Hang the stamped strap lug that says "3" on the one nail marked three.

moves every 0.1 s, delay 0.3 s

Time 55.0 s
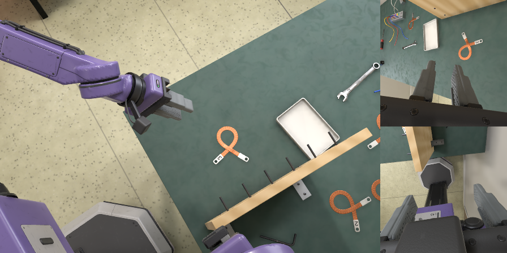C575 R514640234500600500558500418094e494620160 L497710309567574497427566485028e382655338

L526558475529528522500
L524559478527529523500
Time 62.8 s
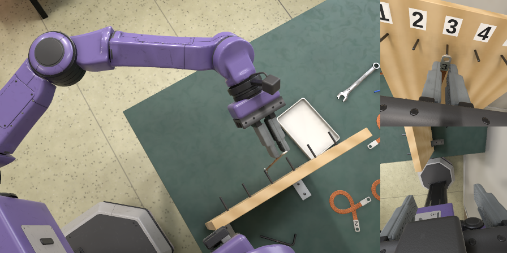C575 R514640234500600500558500418094e494619160 L543689284547535419414500449013e433674329

hold
hold
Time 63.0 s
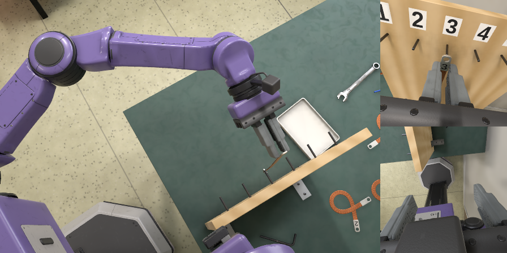C575 R514640234500600500558500418094e494619160 L543689284547535419414500450013e433674329

hold
hold
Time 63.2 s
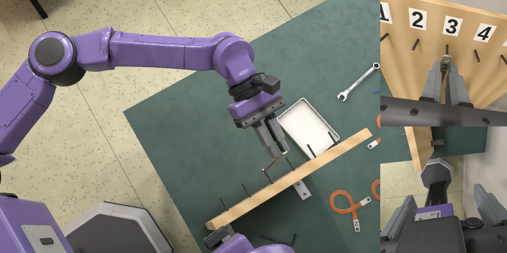C575 R514640234500600500558500418094e494619160 L543689284547535419414500450013e433674329

L501500498
L502500495
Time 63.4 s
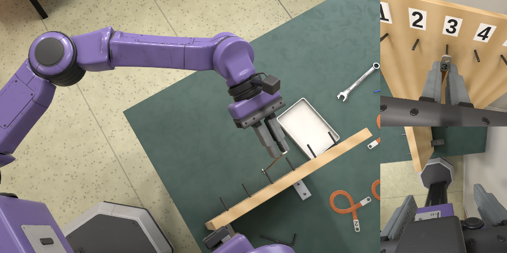C575 R514640234500600500558500418094e494619160 L543689284547535419414500450013e433674329

L504500492
L505501491
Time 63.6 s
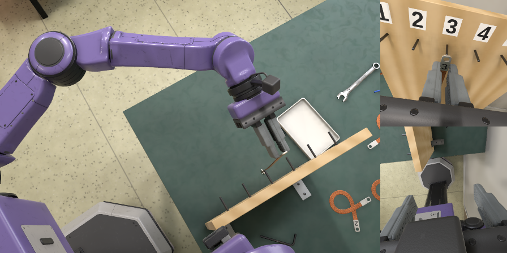C575 R514640234500600500558500418094e494619160 L543689284547535419414500450013e433674329

L507501490
L507501489
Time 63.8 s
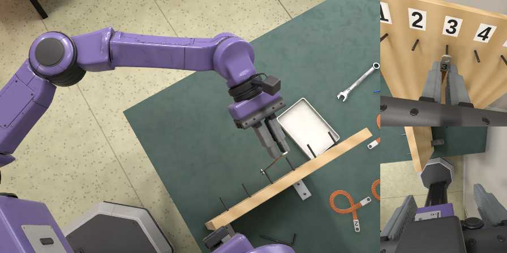C575 R514640234500600500558500418094e494619160 L543689283547535419414500450013e433674328

L507501489
L506502490
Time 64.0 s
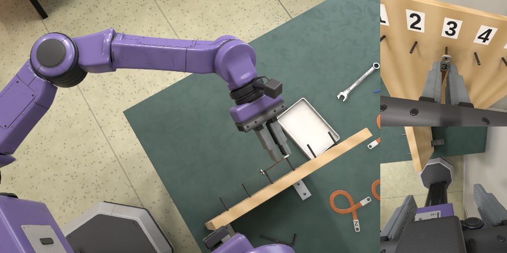C575 R514640234500600500558500418094e494619160 L544689281547535419414500450013e434674328

L504502493
hold
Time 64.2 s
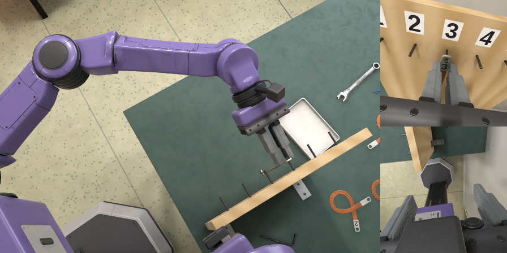C575 R514640234500600500558500418094e494619160 L545689279547535419414500450013e436674327

hold
hold
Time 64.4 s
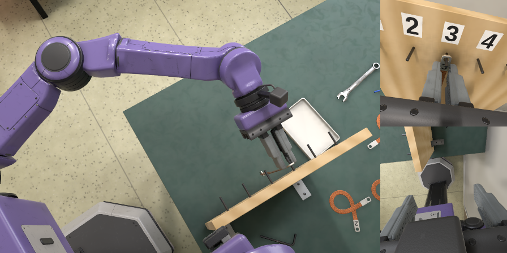C575 R514640234500600500558500418094e494619160 L546690278547535419414500450013e436675326

hold
L500500500500500500515
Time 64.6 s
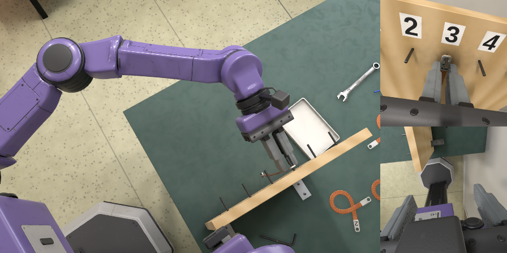C575 R514640234500600500558500418094e494619160 L546690277547535419414500450013e437675326

hold
hold
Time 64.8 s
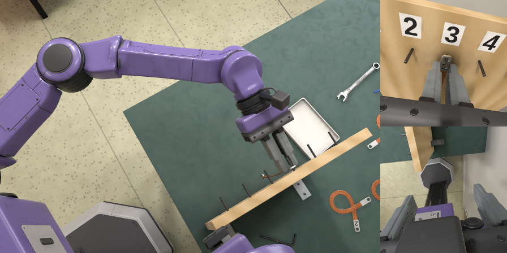C575 R514640234500600500558500418094e494619160 L546690277547535419414500450013e437675326

L496499506
L490497516
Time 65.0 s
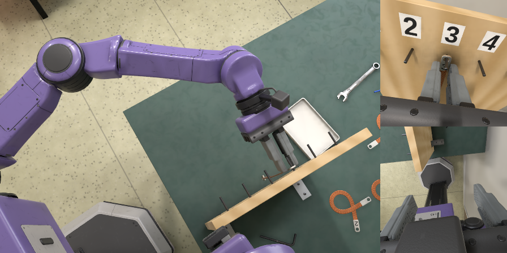C575 R514640234500600500558500418094e494619160 L546690277547535419414500450028e437675326

L482492529
L475487539
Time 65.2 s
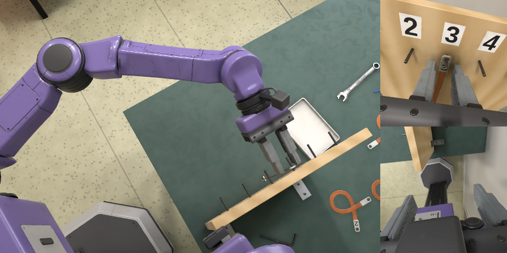C575 R514640234500600500558500418094e494619160 L546690277547535419414500450028e436675326

L472481543e474491515
L472477543e476487512
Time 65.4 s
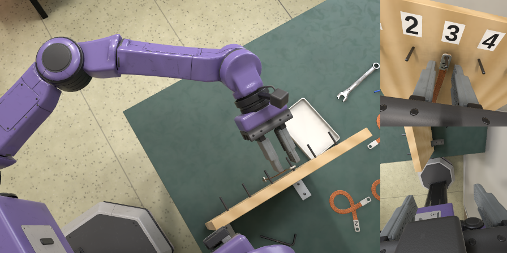C575 R514640234500600500558500418094e494620160 L544689281547535419414500449028e434675328

L477477536
L482480529
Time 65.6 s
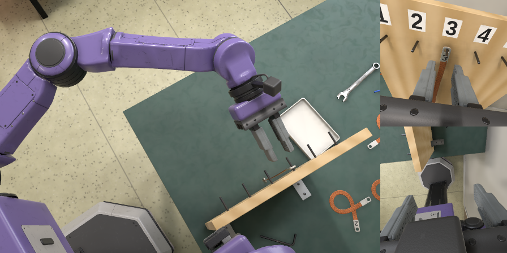C575 R514640234500600500558500418094e494620160 L540686289548535419414500449028e430674331

L489486518
L494493510
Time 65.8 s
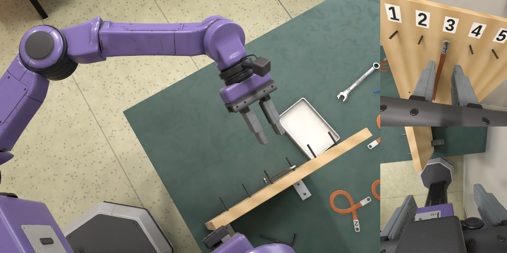C575 R514640234500600500558500418094e494620160 L535682296548535419414500449028e426671333

L498497503
hold
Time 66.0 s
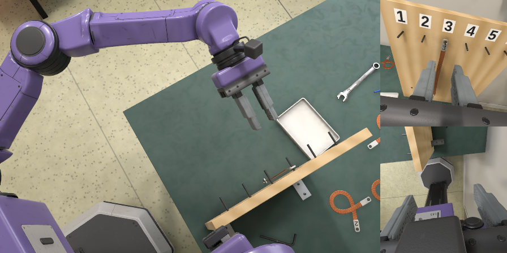C575 R514640234500600500558500418094e494620160 L533680300547535419414500449028e424670334

hold
hold
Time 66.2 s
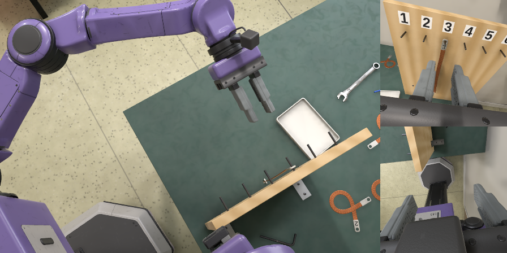C575 R514640234500600500558500418094e494620160 L533679301547535419414500449028e424670334

hold
hold
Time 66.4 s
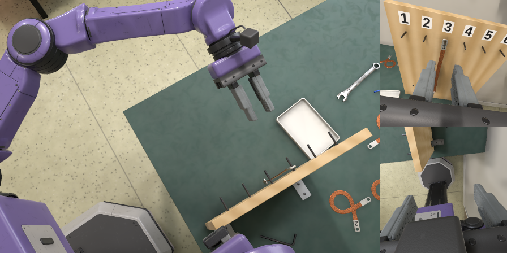C575 R514640234500600500558500418094e494620160 L533679301547535419414500449028e424670334

hold
hold
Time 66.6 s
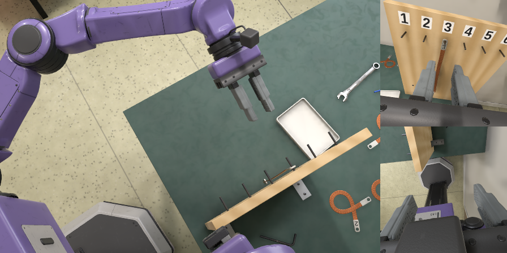C575 R514640234500600500558500418094e494620160 L533679301547535419414500450028e424670334

hold
hold
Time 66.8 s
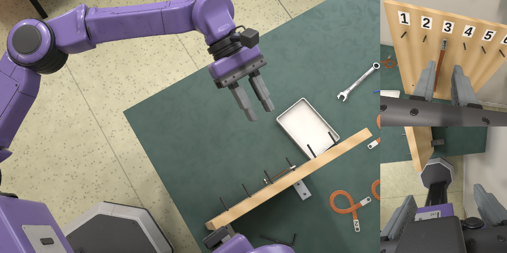C575 R514640234500600500558500418094e494620160 L533679301547535419414500450028e424670334

hold
hold
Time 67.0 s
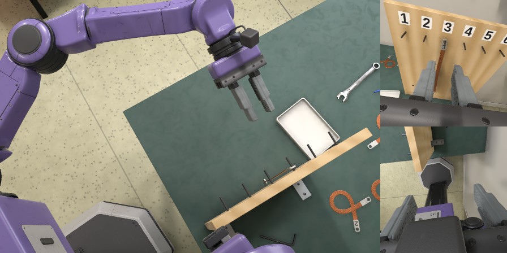C575 R514640234500600500558500418094e494620160 L533679301547535419414500450028e424670334

done
